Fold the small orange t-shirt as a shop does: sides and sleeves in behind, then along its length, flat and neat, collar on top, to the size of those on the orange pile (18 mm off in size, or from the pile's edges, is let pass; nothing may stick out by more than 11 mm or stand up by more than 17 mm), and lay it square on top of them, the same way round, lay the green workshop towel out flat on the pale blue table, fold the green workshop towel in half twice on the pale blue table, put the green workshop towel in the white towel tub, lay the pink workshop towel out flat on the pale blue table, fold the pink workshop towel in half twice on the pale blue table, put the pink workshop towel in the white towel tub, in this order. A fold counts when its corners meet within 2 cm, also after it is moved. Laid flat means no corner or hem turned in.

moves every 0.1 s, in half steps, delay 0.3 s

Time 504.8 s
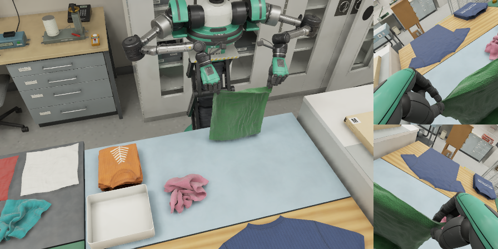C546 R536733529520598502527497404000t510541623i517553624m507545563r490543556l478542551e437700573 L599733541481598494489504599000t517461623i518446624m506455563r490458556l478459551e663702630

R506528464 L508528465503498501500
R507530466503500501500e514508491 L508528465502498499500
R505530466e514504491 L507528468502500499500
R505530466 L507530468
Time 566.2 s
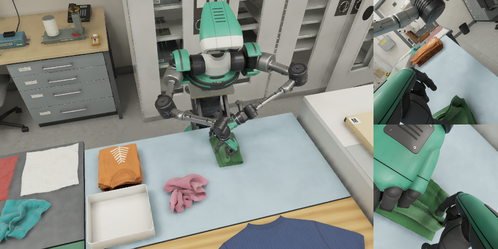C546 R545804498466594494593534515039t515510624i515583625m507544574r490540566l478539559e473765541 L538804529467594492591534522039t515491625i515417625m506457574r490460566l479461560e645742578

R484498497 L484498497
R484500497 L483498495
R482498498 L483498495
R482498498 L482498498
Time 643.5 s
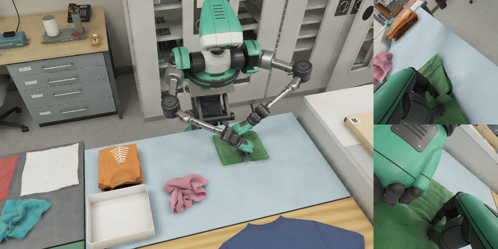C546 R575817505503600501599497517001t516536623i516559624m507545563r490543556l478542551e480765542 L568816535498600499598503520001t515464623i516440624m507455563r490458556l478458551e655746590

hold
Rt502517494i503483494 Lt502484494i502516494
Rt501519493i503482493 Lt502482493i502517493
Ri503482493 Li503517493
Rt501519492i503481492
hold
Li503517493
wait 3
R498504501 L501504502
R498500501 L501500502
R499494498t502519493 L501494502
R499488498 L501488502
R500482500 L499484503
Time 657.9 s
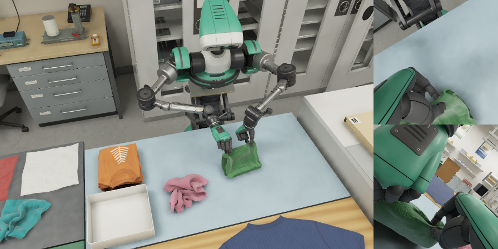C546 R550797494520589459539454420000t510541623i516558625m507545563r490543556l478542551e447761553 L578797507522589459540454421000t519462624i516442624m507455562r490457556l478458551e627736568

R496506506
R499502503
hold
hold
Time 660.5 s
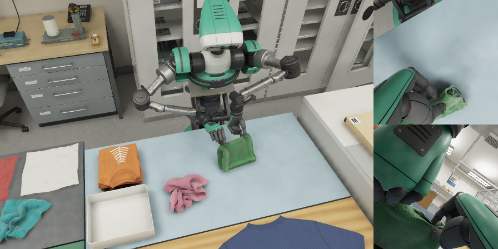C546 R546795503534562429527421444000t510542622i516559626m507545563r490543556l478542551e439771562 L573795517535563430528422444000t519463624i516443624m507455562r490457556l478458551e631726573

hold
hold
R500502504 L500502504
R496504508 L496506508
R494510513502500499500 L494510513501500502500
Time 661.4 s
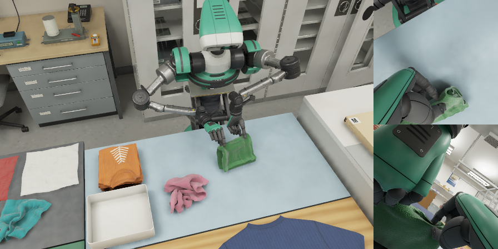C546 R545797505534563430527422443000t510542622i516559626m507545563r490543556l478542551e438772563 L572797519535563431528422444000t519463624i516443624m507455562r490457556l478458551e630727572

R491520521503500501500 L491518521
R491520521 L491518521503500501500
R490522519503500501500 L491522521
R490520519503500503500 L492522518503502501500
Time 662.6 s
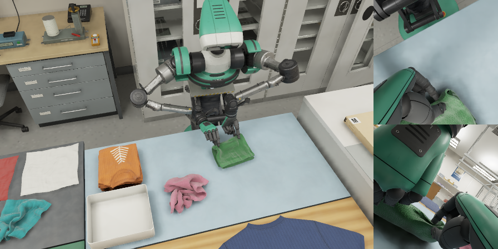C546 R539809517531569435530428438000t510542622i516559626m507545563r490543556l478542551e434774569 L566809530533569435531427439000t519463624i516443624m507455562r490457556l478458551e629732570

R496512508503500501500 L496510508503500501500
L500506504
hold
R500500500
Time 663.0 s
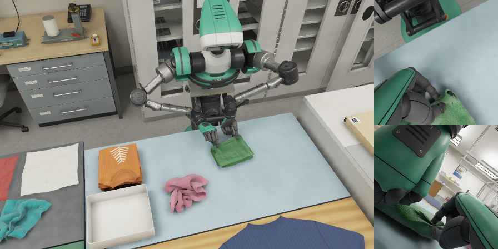C546 R538813519531571436530429436000t510541622i516559625m507545563r490543556l478542551e433774570 L565813532532571437532429437000t519463624i516443624m507455562r490457556l478458551e629734569

hold
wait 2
Rt507517494i503478491 L501498502501500502500t498481492i503516494
R498498501500498500500t506512496i502483494m500500502r500499502l501499501 L501498502503500501500t498484494i503514495
Rt504501500i498494498m500499506r500498506l501499503 L501498502503500501500t497485495i502513496
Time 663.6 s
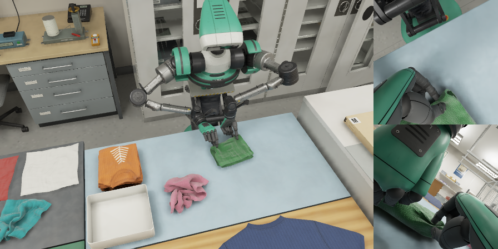C546 R538813519530571436530430436000t510541622i516559625m507545563r490543556l478542551e433774570 L565813532532571437532430437000t519463624i516443624m507455562r490457556l478458551e629734570

R496496501t502491501i494503499m500497509l501498507 L499496503503500501500t497490496i501509497m500500502r500501502l501500501
Rt505493501i498501499m500499508r500499507l500499505 L500496504503500503500t496498499i500501500m500501507r500502506l501502505
R499496503t504489501i498507500r500499505 L501496504t496508500i499492501m500500507r500503506
R499496503t502494500i499504500r500499503l500500502 L501496504505502502500t496504500i499496501m500501508r500501507l501502506
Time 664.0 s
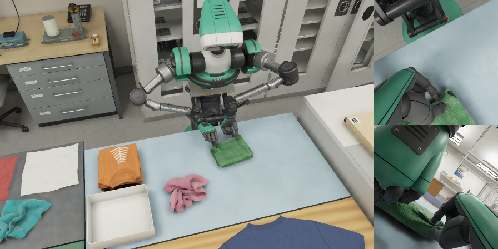C546 R538813519531571437531430436000t512537624i517559625m507543569r490541561l479540554e433773570 L565813533531572438532431435000t519463624i516443624m507455563r490458556l478458551e630734570

R497494503501498502500t500493500i499508500m500501501r500500501 L500496504505502502500t497510500i499491500l500501504e501494502
R497494503503498501500t499499500i500503500l500500502 L500496504505500502500t499503500i499498500m500501504r500499503l500500502
R498496505505500502500t499495500i500507500 L497496503505500502500t500507500i500494500l500500501
R498496507508500504500t500498500i500503500l501500501 L497494503506500504500t500502500i500498500r500500501
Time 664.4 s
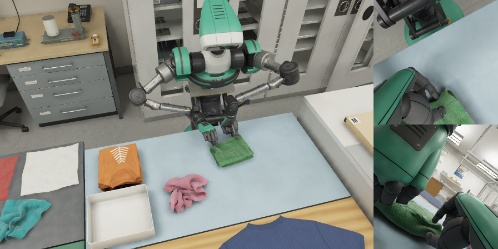C546 R537812519531571437532430436012t516527624i515565625m507544573r490540566l478539558e432773571 L565812533529575440533434433009t515470624i515436626m507457573r490460565l479461558e631734570

R498494507508500504500t500493500i500507500 L498494505508500504500t500507500i500493500
R500492504508500504500t500497500i500502500 L500494504508500504500t500502500i500498500
R499492503508500504500t500493500i500507500 L499494503508500504500t500506500i500494500
R498492501508500505500t500491500i500508500 L499492503508500504500t500510500i500490500
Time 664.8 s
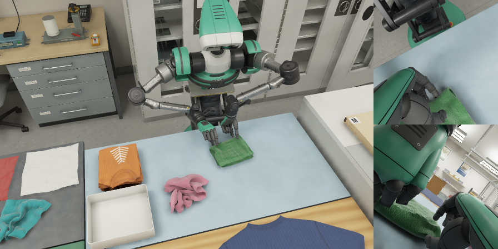C546 R537811521530575440533433433020t515523624i515571625m507544574r490540566l479539560e431772571 L565811534528578443535437430017t515476624i515430626m507457574r490460566l479461559e631734571

R498488501513500506500 L501488502510500505500i500491500
R499480498515500507500t500496500 L503480501514500508500
R499472498515500507500 L504472500516500509500
R499466496516500509500 L504466499516500509500
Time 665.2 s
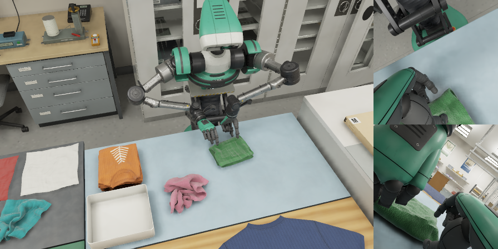C546 R537810521527579445535439429033t515514624i515580625m507544574r490540566l479539560e431770570 L564810535525582448536442427032t514485624i515420626m507457574r490460566l479461559e632735571

R499464496515500507500 L506464500515500507500
R500466496514500508500 L506464500513500506500
R500472496510500505500e502474489 L504470500510500505500
R501478497508500504500 L504478499508500504500
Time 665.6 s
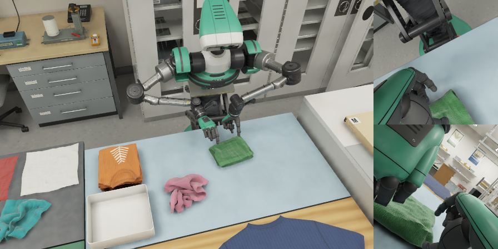C546 R536804521523586454538449423035t515512624i515581625m507544574r490540566l479539560e430765569 L565804535520588457539453421034t514487624i515419626m507457574r490460566l479461559e634735572

R499488498505500502500 L502488499
hold
R500498500
R500498500
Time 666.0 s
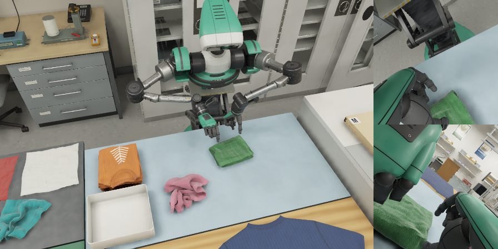C546 R536800520520589460539455420035t515512624i515581625m507544574r490540566l479539560e431761567 L566800535518591463540458418034t514487624i515419626m507457574r490460566l479461559e635735573

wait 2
R499498498i500501500 L504498499503494501500e503496503
R499498496502500499500t500499500 L508496497503488503500t501501500i500499500e504492505
R499496492504498499500 L513494495505480502500e512498508
R500496489506498500500t500498500i500502500 L516492496506474504500t500502500i500498500e514500510
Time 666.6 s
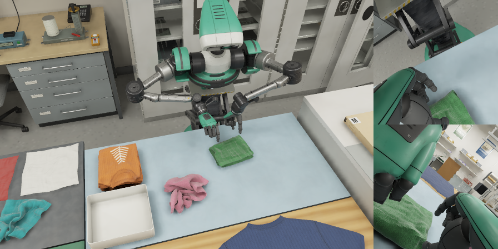C546 R536800520520589460540455420035t515512624i515581625m507544574r490540566l479539560e431761567 L566800535518591463540458419034t514487624i515419626m507457574r490460566l479461559e635735573

R501498485508498499500 L519492495508468505500
R503498484508498499500 L522490490508466505500t500502500
R502498482508498499500 L522490490509464507500i500499500
R502498482509498501500t500499500i500501500 L522490490509464507500i500499500
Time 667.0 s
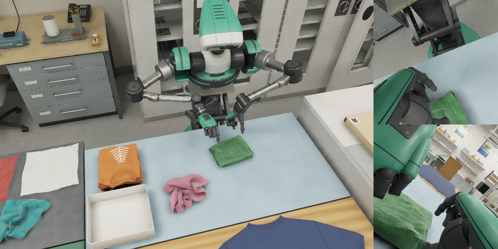C546 R536799518521591463540458419037t515511624i515583625m507544574r490540566l479539560e431760567 L569798535521593469553463424036t515489624i515418626m507457574r490460566l479461559e637734575

R502496482509500501500 L522492490509464507500t500501500i500499500
R502496482508500499500t500498500i500502500 L524492489508464505500t500502500i500498500
R502498482508498499500i500501500 L522494490508464505500t500501500e519500516
R500498483508498499500t500498500i500502500 L522494490507464506500t500502500e516496515
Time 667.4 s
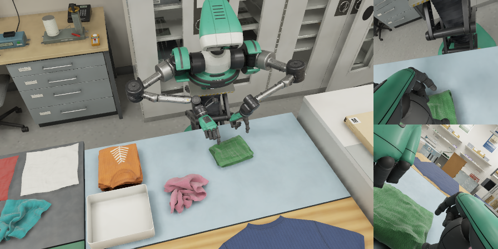C546 R536799515521593469541462417039t515510624i515584625m507544574r490540566l479539560e432759566 L573797533523595481572470437038t515490624i515416626m507457574r490460566l479461559e641736577

R502498482508498499500i500501500 L521494488507466506500t500501500i500499500
R502498482508498499500 L524496489509466507500
R502498482508498499500 L524498489507464506500
R502498482511498500500 L524500489504462505500
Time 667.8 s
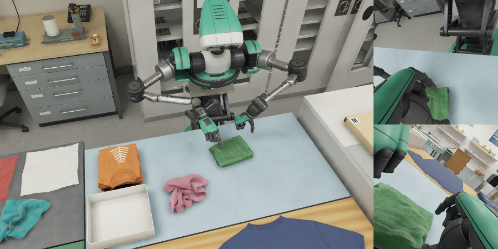C546 R537799512522594474542467415042t515508624i515586625m507544574r490540566l479539560e432758565 L577796531522597492587476456041t515492624i515415626m507457574r490460566l479461559e645736580

R502498482511500500500 L524500489504464505500
R501498480511500500500 L526500488504464505500
R501498480508500499500 L525500487502464506500e519498523
R501498480508498499500 L525500487502464506500
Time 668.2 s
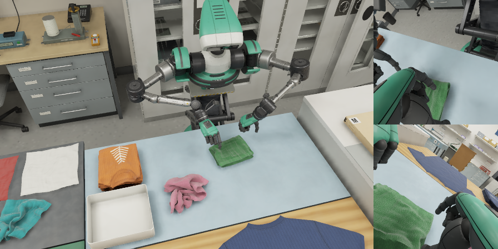C546 R537799508522596481543473414042t515508624i515586625m507544574r490540566l479539560e434757563 L582795529519598501596481478041t515492624i515414626m507457574r490460566l479461559e649738584

R502498482511498500500 L525498487502464506500
R500500483511500500500 L526500488503462503500
R502498482511500500500 L523498487503462503500
R502498482510500498500 L520498486502464506500
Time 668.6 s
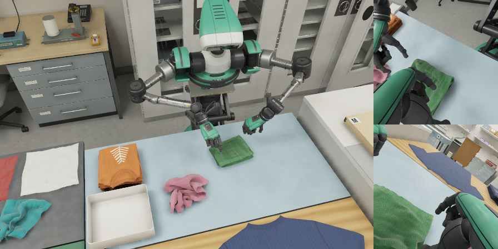C546 R538799504522597487543479412042t515508624i515586625m507544574r490540566l479539560e436756561 L587795527514599508599486502041t515492624i515414626m507457574r490460566l479461559e653738588

R502498482510498498500 L516500486502464506500
R500500483509498501500 L514500486502464506500e511494517
R503500484509500501500 L510498486503464503500
R503498486509500501500 L507498485503462503500
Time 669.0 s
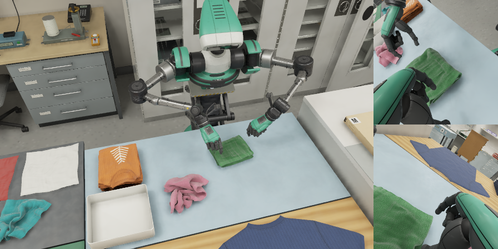C546 R538799501523597495543485411042t515508624i515586625m507544574r490540566l479539560e438755559 L591795524508599513596488527041t515492624i515414626m507457574r490460566l479461559e656739593

R503498486510500498500 L503500486503462503500
R503500486510500498500 L501502487503464503500
R506502487511500500500 L501502485505464502500
R506502487509500501500e515492488 L501502485505464502500
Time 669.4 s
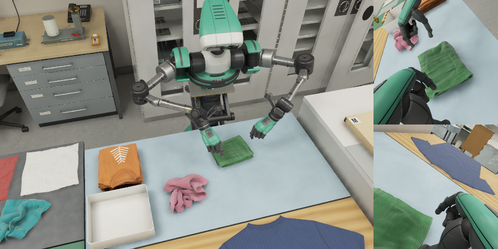C546 R538799498522598502544491411042t515508624i515586625m507544574r490540566l479539560e440755557 L593795521502599517585490551041t515492624i515414626m507457574r490460566l479461559e657737595

R506502487511500500500 L501502485504462500500
R504504488510500498500 L499504485504464500500
R504504488510500498500 L499504485504464500500e495482498
R506504487508500499500 L499504485503464503500
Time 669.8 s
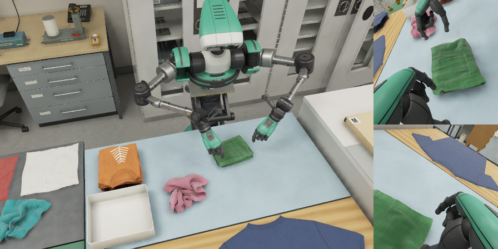C546 R539799496522597509544498410042t515508624i515586625m507544574r490540566l479539560e443754555 L592796518496598520570489570041t515492624i515414626m507457574r490460566l479461559e657736596

R507504489509500501500 L497504486503462503500
R505506492511500500500 L498506488505462502500
R505506492511500500500 L498504488505464502500
R505504492509500501500 L498504488505464502500
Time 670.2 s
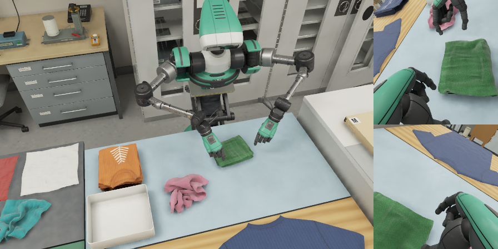C546 R540800493523596515544504410042t515508624i515586625m507544574r490540566l479539560e446755553 L592797515489597521550487585041t515492624i515414626m507457574r490460566l479461559e656733595

R506504493510500503500 L494506489505464502500
R504504494510500503500 L491506488505462502500e488482492
R504506494508500504500 L491506488506462504500e485480488
R504506494508500505500 L490508489506462504500
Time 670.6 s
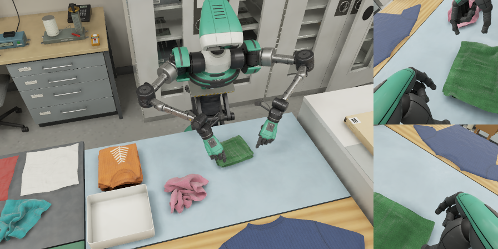C546 R542802492522595522544510411042t515508624i515586625m507544574r490540566l479539560e449755551 L591798513482596521527485595041t515492624i515414626m507457574r490460566l479461559e655731594

R505504496508500505500 L488508490504464505500
R505508496508500505500 L486510490504464505500
R505510496508500504500 L485512488506464504500
R507512495510500503500 L483514487506464504500
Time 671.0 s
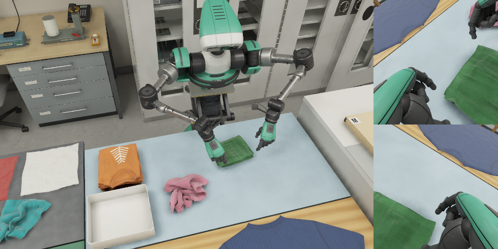C546 R542803491519594528544518412042t515508624i515586625m507544574r490540566l479539560e453755548 L589800510475595519503481598041t515492624i515414626m507457574r490460566l479461559e652728592

R505514496510500505500 L483518487506464504500e481510473
R507516495508500505500t500502500i500498500 L480520486506464504500t500498500i500502500
R507520495508500505500t500505500i500494500 L482530485506468504500t500495500i500505500m500500499
R507524495508500504500t500502500i500497500 L482538485505474502500t500498500i500501500m499500500
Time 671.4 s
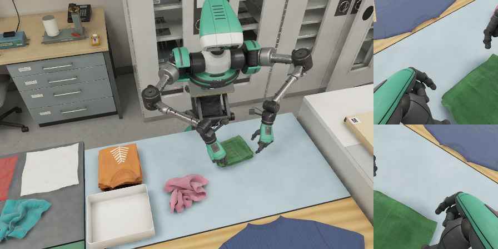C546 R543805490517592534543524413042t515508624i515586625m507544574r490540566l479539560e457756546 L586802508467593515479477595041t515492624i515414626m507457574r490460566l479461559e649727587

R505524496508500504500t500503500i500496500 L485540488505482502500t500496500i500504500
R505520496506500504500t500501500i500501500e516500496 L486532492504488500500t500501500i500499500
R504512499i500501500 L494516496t500501500
L497506499500496500500i500499500
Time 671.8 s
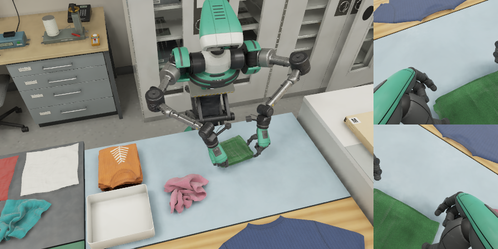C546 R545809489514591539542531415037t515511624i515582625m507544574r490540566l479539560e461757545 L582809505462592512461473588037t515489624i515417626m506457574r490460566l479461559e644730581

hold
hold
hold
R500502500499500498500 L500500500
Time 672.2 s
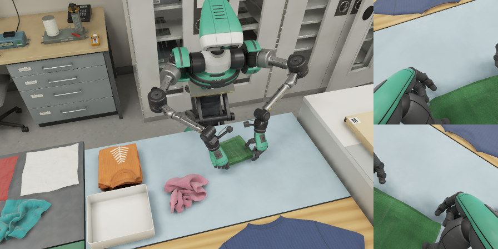C546 R545811489512590541542533415036t515512624i515582625m507544574r490540566l479539560e463757544 L580812504461592511457471586037t515489624i515417626m506457574r490460566l479461559e643731580

R500504500t500501500i500499500 L501502502497502499500
R498508501497500497500t500501500 L499506503t500494500i500505500m500500499r500500499
R498510501495500498500t501500500 L498508501496502500500t500498500i500502500m500499500r499500500
R498512501495500498500t500501500i500499500 L498510501495500498500t500495500i500504500
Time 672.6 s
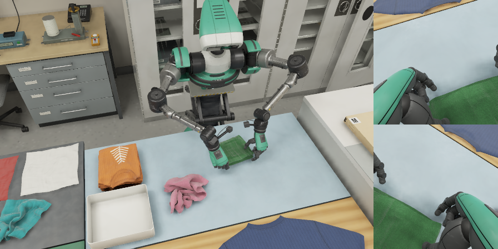C546 R545812489513590541542533415036t515512624i515582625m507544574r490540566l479539560e463757544 L580812504462592511457472586037t515490624i515417626m506457574r490460566l479461559e643731580

R501510502495500498500 L499510503t500501500i500499500
R500508500495500498500 L499508503497500499500t500501500
R498506501 L500506500497502499500i500499500r501500500
R498504501497500499500
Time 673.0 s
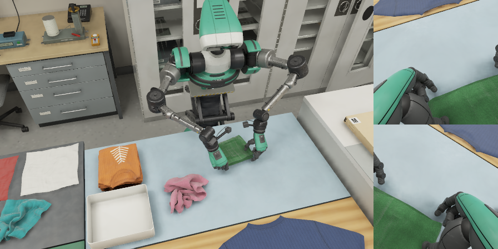C546 R545814489514591538543529414034t515513624i515581625m507544574r490540566l479539560e461759545 L580814504463592508457475587032t515485624i515421626m506456574r489460566l479461559e643731580

hold
hold
hold
Ri500499500 L499500503t500499500i500501500
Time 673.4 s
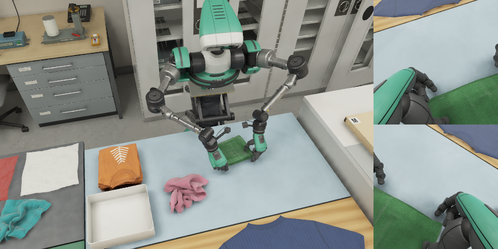C546 R545815489515592536543527414034t515513624i515581625m507544574r490540566l479539560e460759546 L580815504463593508458476587034t515487624i515420626m506456574r490460566l479461559e643732580

R501500502t500502500i500498500 Lt500498500i500502500
Rt500506500i500494500 L500500504t500494499i500506499m500500499
R500500504t500502500i500498500 L500500504500498500500t500498500i500502500m501500500
Rt500504500i500496500 L498500505t500496500i500504500
R497500503499502498500t500501500i500499500 L498502505t500489499i501511499m500500498r500500498l500499498
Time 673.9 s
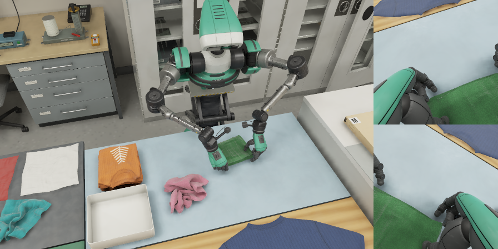C546 R545815489515592536543527414031t515515624i515578625m507544574r490540566l479539560e460759546 L580815504463593508458476587030t515485624i515422625m506456574r490460566l479461559e643732580

R499500503500502500500t500504500i500495500 L498500505503500501500t501480496i502520496m500500497r500500497l501500497
R500500504503500501500t500501500i500499500 L497500503t501479495i502520495m500500497l501500497
R500500504t500504499i500496499 L499500503503500501500t500488498i501510498m500500497r500500497l501499497
R500500504503500503500t500510498i501491498m500500497r500500497l500500498 L499502503504500500500t500497500i500501500l500500498
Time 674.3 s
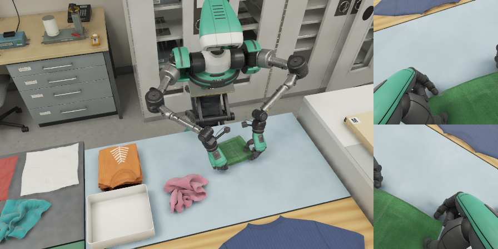C546 R544815490516592536542527413026t515519624i515574625m507544574r490540566l479539560e459759546 L580816505463593508457476587013t516474623i516435624m506456572r491460564l479461558e643732580

R499500503503500503500t501515497i502486497 L499500503505500502500t499502501i499497501m500500499r500500499l501500500
R499498503505500502500t501517496i502484496m500500497r500500497l501500497 L497500503t499507502i499492502m500500502r500500502l500500502
R497498503t501513497i501488497m500500497r500500497 L500500504t499511502i498489502m500501504r500501503l500500504
R498498505t500505499i500495499m500500497r500500497l501500498 L498500505t499509502i499492502r499500502
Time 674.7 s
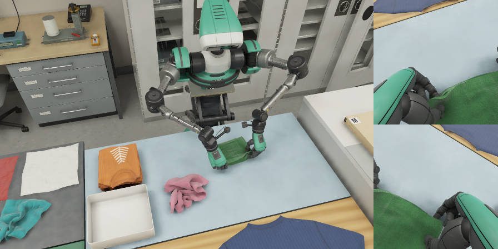C546 R544815490514591538542529414011t516528623i516564623m507544571r490540564l479539558e460759546 L579815506462592510457473586002t516466622i517441623m506456569r491460561l479461555e643732580

R498498505497500499500t500501501i500500501m500500497r500500497l500500498 L498498505497500499500t499507501m500500502r499500502
R498498505497500497500t500499501i500501501 L498496505t500503501i500500501m500500502l500500501
R500496504497500497500t499497501i499503501m499500500r500501500 L500496504495500498500r500500502
R499496503497500499500t499494502i498506502m500499503r500500502l500500503 L499496503t500499500e496490500
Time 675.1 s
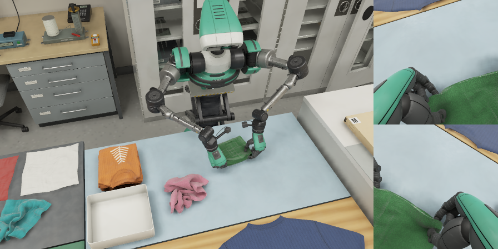C546 R544815491514591539542530414001t516535622i517558622m507544568r490540561l479540555e459759546 L579815507462592510457473586016t515475624i515431625m506457573r490460564l479461559e643732580

R499496503496500500500t499492502i498508502m500499505r499501505l500500504 L499498503497500497500t500492499i500506499m500499499r500499500
Rm500499504l500499503 L496496501497500499500t501488497i501510497m500500497r500500497l500500497
Rm500500503l500500502 L499498503t501491498i501508498m500500497l501500497
R500498500t500498500m500500502r500500502l500500502 Lt500497500i500502500m500500497r500500497
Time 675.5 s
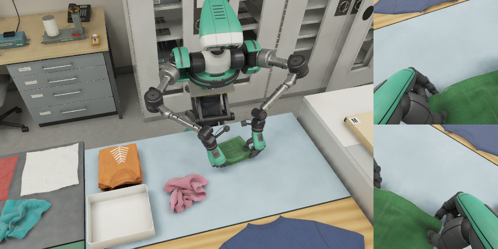C546 R544815492515592537542528414009t515530624i515564625m507543570r490540562l479539557e458759547 L579815507463593508457475587014t515474624i515433626m507457574r490460566l479461560e643730580

Ri500501500m500501502 Lt499501501i499498501m500500497r500500497l500500498
Lm500500497r500499498
Ll500499499
Lm500500501r500499500
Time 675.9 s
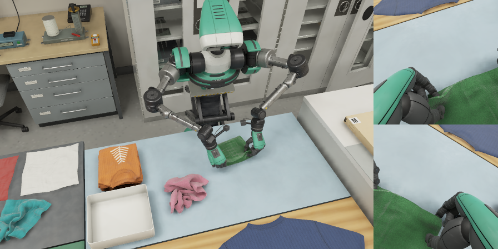C546 R544815492515592536542527414014t515526624i515567625m507543573r490541566l478539560e457759547 L579815507463593507457476587005t516467623i516439625m507457570r490460562l479461556e643730580

Lt500499500i500501500r500500501l500500501
Rt501506499i501495499m500500499r500500499l501500499 Lt500495499i501506499r500500501
Rt501511498i501490498m500500497r500500497l501500497 Lt501490497i502511497m500499498r500499499l500500499
R499500503t501514497i502487497 Lt501488497i502511497m500500497r500500497l501499498
R499500503497500499500t501511497i502490497m500500497r500500497l501500497 Li501509497m500500497r500500497l501499498
Rt501508498i501493498m500500497r500500497 L499500503499500498500t500490497m500500497r500499497l500499498
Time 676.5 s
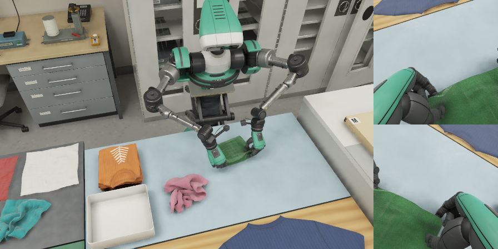C546 R544815492515592536542527414010t515529624i515565625m507544573r490541565l479539559e457759547 L579815507463593507457476587002t516466623i516441624m507457570r490460562l478460556e643730580

R499498503m500500497l501501498 Lt500490497i501509497m500500497l500500498
R499498503499500498500t500507498i500493498m500500497r500500497l500500498 L499498503r500499498l500499498
R499498503497500499500t500508498i501492498m500500497l500500498 Lt501490497i502510497m500499498l500499498
R498498501m500500497r500501497l500500498 L498498501498500501500t501489497r499499498
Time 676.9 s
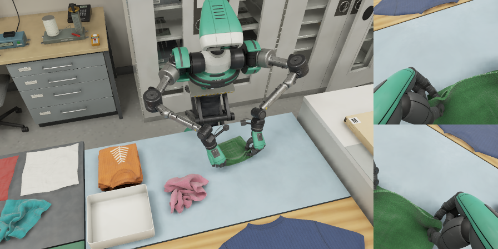C546 R544815492516592535542526413000t516537622i517558623m507544569r490541561l479539556e457759547 L579815508464593507457477587000t516463623i516443624m507456566r490459558l478459553e643730580

R498496501497500499500t501509497m500500497r500501497l500501498 L498498501
R499496503t501510497i502491497m500500497 L499498503i501511496
R500498504497500499500m500501498r500501498l500501499 Lt500488496
R499498503l500501499 L499496503
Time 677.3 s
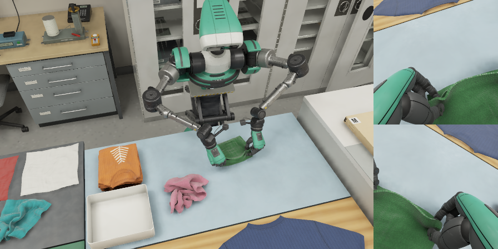C546 R543814492516593534543525413000t516537623i516557624m507544566r490541558l479540553e456759548 L578814508464593506457477587000t516463623i517443624m507455563r490458556l478458551e643730580

R499498503i501490497r500501499l500501499
R498496501505500502500 L501496502505500502500
R500496500510500505500 L500496500510500505500
R500494500515500507500t500511497 L500494500513500506500
